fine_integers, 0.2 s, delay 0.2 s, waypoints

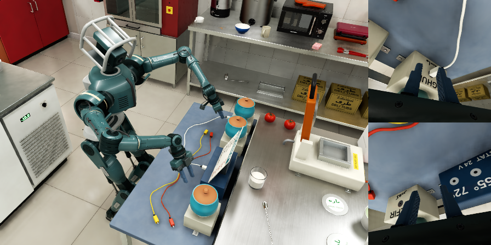R 579 -243 95, 47 -18 -87, 35 94 0, 38. L 594 307 91, 43 20 -88, -47 88 -2, 27. Base. Camera 839 -1086 1183, -26 72 -64, 93 37 4
57898,-24258,9486,4718,25789,-1237,3773,59399,30733,9107,-6453,25719,1327,2669,0,0,0

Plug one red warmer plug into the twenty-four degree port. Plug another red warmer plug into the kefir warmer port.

57401,-34062,8320,7433,25268,-1976,3698,58399,27452,9177,-10358,24787,2167,2669,64,8,-6
